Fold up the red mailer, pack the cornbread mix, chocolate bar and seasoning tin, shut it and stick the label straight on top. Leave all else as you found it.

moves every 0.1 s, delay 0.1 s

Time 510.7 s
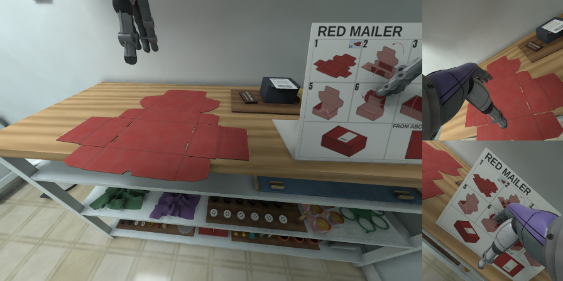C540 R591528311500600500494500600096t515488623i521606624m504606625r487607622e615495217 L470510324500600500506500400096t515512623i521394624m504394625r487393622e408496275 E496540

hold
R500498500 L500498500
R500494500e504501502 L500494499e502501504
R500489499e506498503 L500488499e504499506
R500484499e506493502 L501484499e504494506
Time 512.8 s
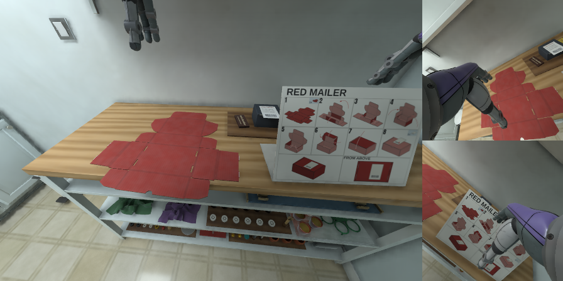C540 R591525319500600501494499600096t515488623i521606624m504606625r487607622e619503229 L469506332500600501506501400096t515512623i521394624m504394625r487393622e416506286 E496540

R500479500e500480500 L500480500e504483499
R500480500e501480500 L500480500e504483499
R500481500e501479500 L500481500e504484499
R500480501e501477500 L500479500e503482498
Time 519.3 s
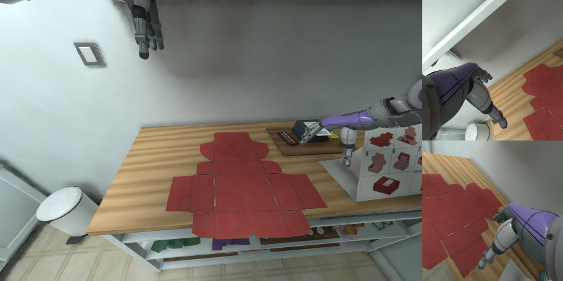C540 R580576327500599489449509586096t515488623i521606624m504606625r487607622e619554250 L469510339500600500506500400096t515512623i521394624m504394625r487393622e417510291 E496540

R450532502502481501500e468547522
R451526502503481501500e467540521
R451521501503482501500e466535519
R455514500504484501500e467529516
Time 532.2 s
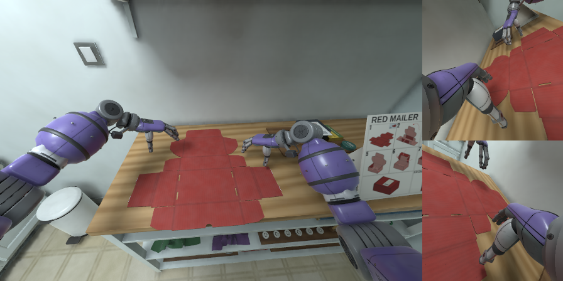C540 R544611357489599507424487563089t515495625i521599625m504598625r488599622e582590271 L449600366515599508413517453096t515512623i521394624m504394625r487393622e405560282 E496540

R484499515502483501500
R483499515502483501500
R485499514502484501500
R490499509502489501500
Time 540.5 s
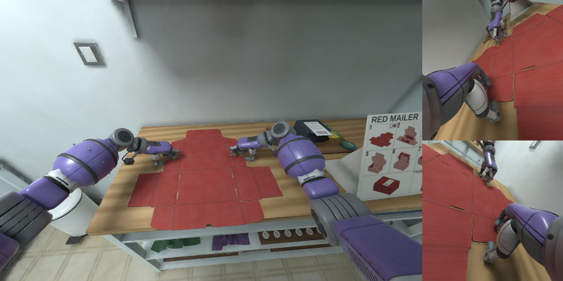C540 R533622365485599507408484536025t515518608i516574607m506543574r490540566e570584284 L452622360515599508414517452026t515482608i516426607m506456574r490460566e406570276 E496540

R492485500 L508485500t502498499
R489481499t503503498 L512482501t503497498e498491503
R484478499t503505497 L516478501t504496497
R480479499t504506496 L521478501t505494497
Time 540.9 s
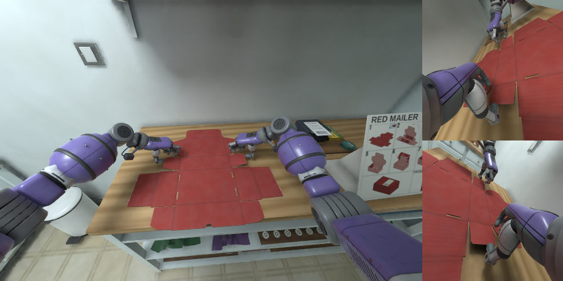C540 R531616365485599507408484535028t514515609i516574607m506543574r490540566e571584285 L454616360514599509414517453029t514485609i516426607m506456574r490460566e405568277 E496540

R477483498t502499500i500498500 L523483501t503500500i500502500
R479491498t501502501i501496499m500500499r500500499 L522491501t502498501i501504499m500500499r500500499
R483498498t501503500i501494499m500500498r500500498 L517498500t502496500i501506499m500500498r500500498
R487503499t502506499i501494499m500500497r500500497 L513503499t502494499i501506499m500500497r500500497
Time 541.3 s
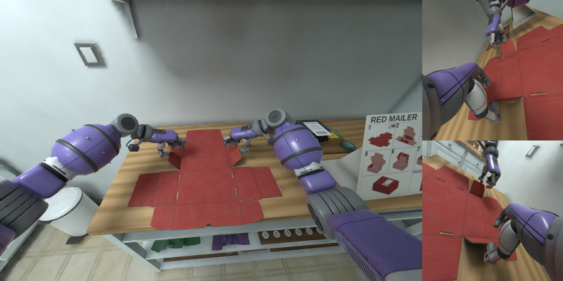C540 R524608365485599507408483535026t515517607i517571607m506543574r490540566e569583287 L461608361515599509414517453026t515483607i517429607m506456574r490460565e405565280 E496540

R487506499t502506499i501495499m500500497r500500497 L513506500t502494499i501505499m500500497
R477507499t501505499i500495499m500500497 L523507502t502495499i501505499m500500497r500499498
R466510498t501505500i501495499r500501498 L534510503t502495500i501505499r500499498
R463520498t500505501m500500498 L537520503t501496501m500500498
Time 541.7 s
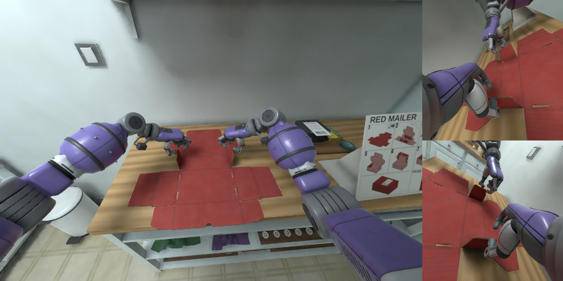C540 R516607365485599507408483535013t517526603i518565606m506543570r490540563e566583288 L469607361515598509414517453013t517474603i518435606m506456570r490459562e407565282 E496540

R466527498t500499503i499505502m500500505r500500504 L533527503t500502503i499495502m500500505r500501504
R475527498t500498502m500500505 L525527502t500502502
R485527498t501497502 L515527500t500503502e514509502
R493519499 L507519500
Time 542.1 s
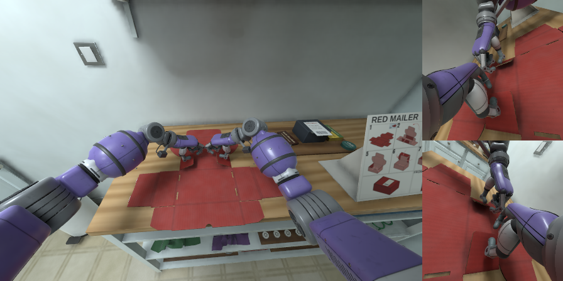C540 R504618363485599507408483536014t517526606i517567607m506543574r490540566e558586286 L481618362515599508414517453015t517474606i517433607m506456574r490460565e416570284 E496540

R495504499 L505504500t500502502
R499486498t500498501i500504500 L501486499t500502501i499496501
R503472498i499505501 L497472498t500502501i499494501
R512460495i499506501 L489460494
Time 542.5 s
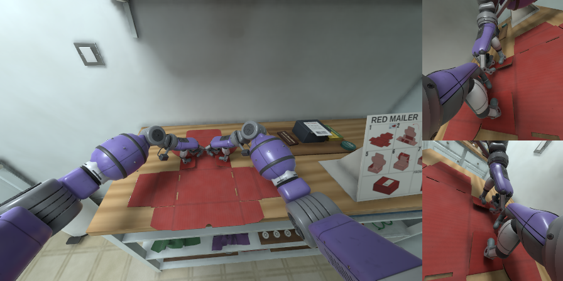C540 R504617363484598507408482536016t517524607i517567607m506543574r490540566e558587285 L481618361516598509414518452017t517476607i517433608m506456574r490460566e416571283 E496540

R521458490t499498500i499505500 L481458486t500502500i500495500
R527466479t499499499i500501500 L477466474t500500499i500499500
R530476468499500500500 L475475464t500500499e461488475
R529489460e527515474 L477488457e461491468
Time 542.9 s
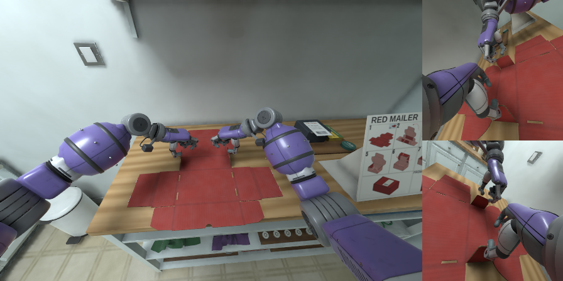C540 R513602357484598507408483536021t517522607i517572608m506543574r490540566e566586285 L473602354515598509414518453021t517478607i517428608m506456575r490460566e406565280 E496540

R528496456e527516468 L478496453t500501500
R529500454t500499500e529515464 L478500450
R528501455i500501500e528511463 L480501451i500499500
R528504454e527509460 L480504450
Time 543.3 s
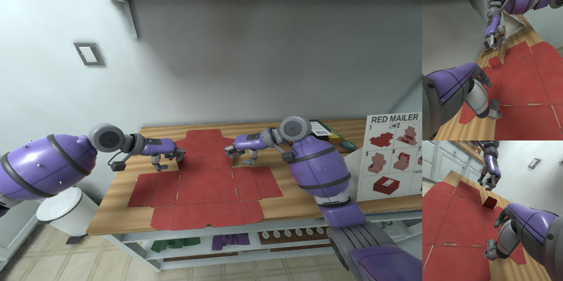C540 R525600338484598507408483536020t516522606i517572608m506543574r490540566e578592272 L463600334515598509414518452021t517478607i517428608m506456575r490460566e390561265 E496540

R526507454t500499500i500502500e526508456 L481507450t500501500
R523515454t500499500e522508452 L484515452
R520521456t500498500e517507449 L487521455t500502500i500499500
R516523462 L491523461
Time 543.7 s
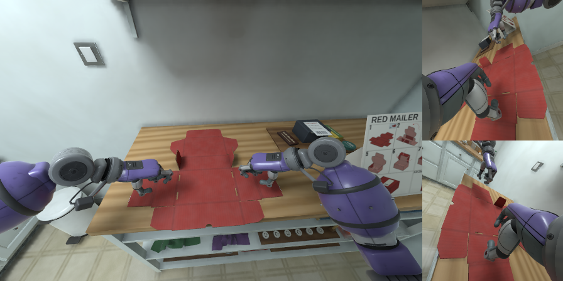C540 R535604319484598507408483536022t517521606i517573608m506543574r490540566e588596253 L456604314515598509414518453022t517479607i517427608m506456575r490460566e379555247 E496540

R511520471t500499500 L493520469t499501500
R506513483 L496513482
hold
R501502499
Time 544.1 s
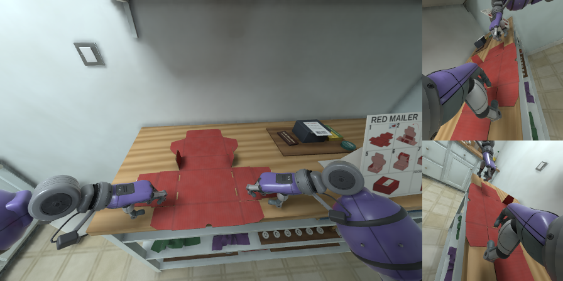C540 R539611309484598507408483536024t517520606i517574608m506543574r490540566e591597237 L453611303515598509414518453024t516480607i517426608m506456575r490460566e375551237 E496540

hold
hold
hold
R500515500 L500515500
R499529500 L500530500
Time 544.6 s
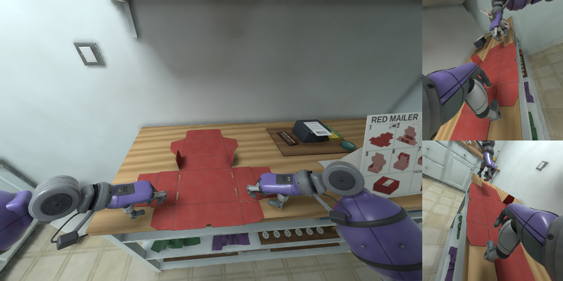C540 R539611308484599506408483536024t517520606i517574608m506543574r490540566e591597236 L453611303515598509414518453024t516480607i517426608m506456575r490460566e375551237 E496540

R498530499 L501531500
R497523499 L502522500
R495512499 L505512500
R492504499 L508504501
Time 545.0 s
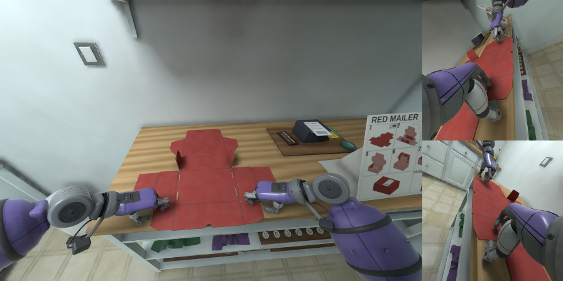C540 R539622308484599506408483536024t517520606i517574608m506543574r490540566e589599232 L454622303515598508414518453024t516480607i517426608m506456575r490460566e377556238 E496540

R491498499e494504501 L509498501
R493494500 L507494500
R493489500 L507490500t502499499
R492486499t502503499 L508486500
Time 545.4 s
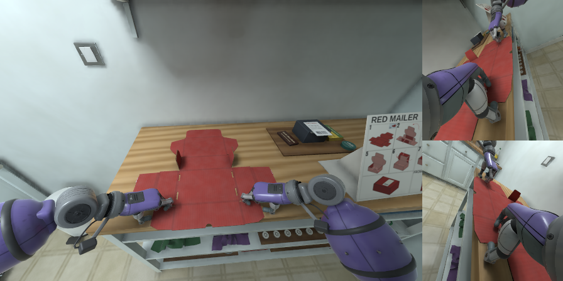C540 R536622308485599506408483536026t515517608i517574608m506543574r490540566e588600232 L456622303515599508413517453026t514482608i517426608m506456575r490460566e378558239 E496540

R489482499t503504498 L511481500t504496497
R485479498t504505497 L516478501
R480478498t505507497 L521478501t506494497
R477481498t503501500i500499499 L524481501t504496498i500501499
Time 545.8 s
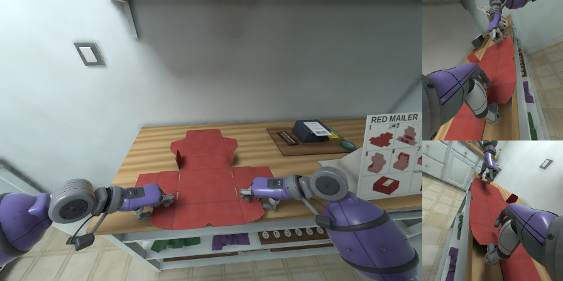C540 R534615308485599507408484536028t514515608i517574608m506543574r490540566e588599236 L458615304514599509413516453028t514484607i517426608m506456575r490460566e377556240 E496540

R479490498t502502501i500495498m500500499r500500499 L522489501t503494499i501505499m500500499r500500499
R483497499t502503500i501493498m500500497r500500498 L517497501t502496500i501505499m500500497r500500498
R486502499i501494499r500500497 L513503500i500505499r500500497
R486505499t502505499i501495499m500500497r500500497 L512506500t501496500i500504498m500500497
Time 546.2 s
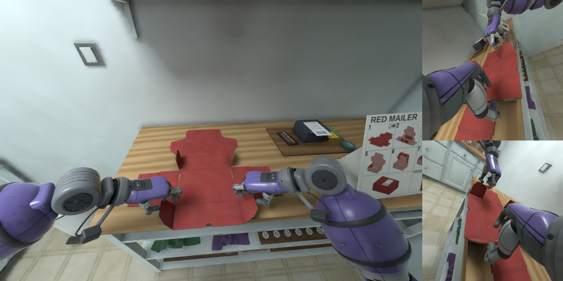C540 R527608308485599507408484536023t514518606i517569606m506543573r490541565e586600242 L466608304515599508413517453021t515479605i517430607m506456573r490460565e379559245 E496540

R477507498t502505500i501495500m500500498r500500497e484509500 L521507501t502495501i501505499m500500497r500499498
R467509498t502505500m500500498e477512502 L532509503t502496501i501505499r500499498
R463519498t501503502i500497500m500500498r500501498e475513498 L536518504t501498502i501505499m500500498r500499498
R466525499t500497503i499506502m500500504r500500504 L534523503t500504503i499496502m500500505r500501504
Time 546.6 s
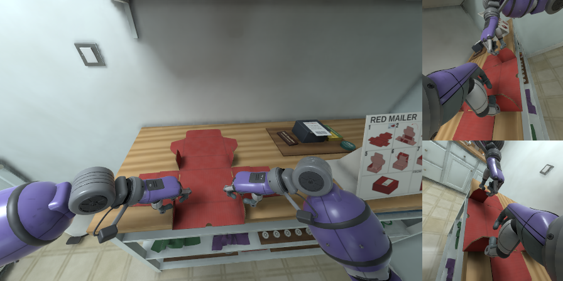C540 R518608307485599506408484536011t517527603i518563606m506544570r490541562e581602245 L474609304515599508413517453011t517471604i518436606m506456570r490459562e383565250 E496540

R475527497t500497503 L525527500t500505503e518522510
R485527498 L515526500t500506503e512515504
R493519499t500498502 L507518501t500504502
R496504499 L504503500i500496500
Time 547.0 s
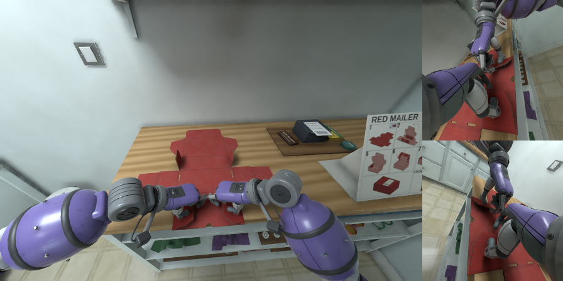C540 R508619306485599506408483536015t517525607i517566608m506543574r490541565e574606241 L484620305515599508414517452015t517475607i517435607m506456574r490460566e391574254 E496540

R500486499i499504500 L500486499i499494501
R504471501t500498500i499506500 L496471500t500502501i499492501
R513459506i499506500 L487459504500501501500i499492501
R522458511 L477458508500502501500t500501499
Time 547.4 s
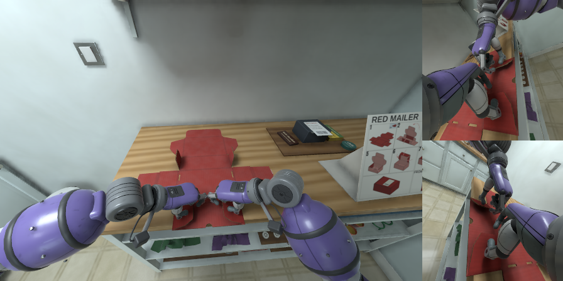C540 R508615306483598506409482536017t517524608i517569608m506543574r490541566e575605242 L484615304516598509414518452019t517478608i517431608m506456574r490460566e390573254 E496540

R529465515500495499500i500501500e515485528 L469465511500506501500t500499499i500500499
R533478516500489499500e516483525 L465478512499511502500t500500499i500501500
R536488517500484498500t500500499e518482523 L462488513499515502500
R537495517499482498500t500499499 L461495512499518501500
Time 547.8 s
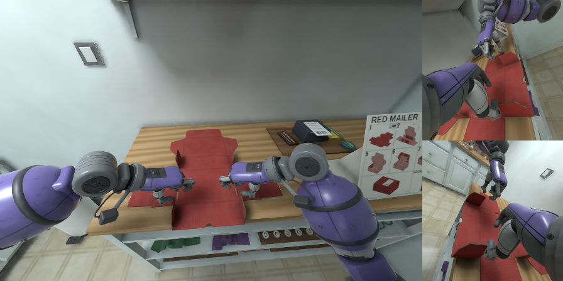C540 R520601312484599506406483529020t517523607i517572608m506544574r490541566e581600253 L472601309515599507410516460021t517478607i517428608m506456574r490460566e383561254 E496540

R537499518499481498500 L460498512499519501500
R537501519500482499500t500498500i500501500e517478519 L461500513499518501500t500501500i500499500
R538505521500486499500e522475515 L460505515500515501500
R540510522500490499500i500502500e521475512 L458511517500511501500t500502500i500498500
